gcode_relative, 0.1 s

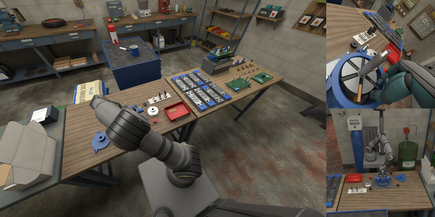R 450 134 99, 3 1 -100, -6 -100 -1, 8, tips 13 25 105, 13 54 105, 6 37 60. Base. Camera 8 126 659, 56 -28 -78, -45 -89 0

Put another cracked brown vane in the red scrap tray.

G91 G1 X0.1 Y-0.1 Z10.0 A0.0 B0.0 C0.0 S7.4
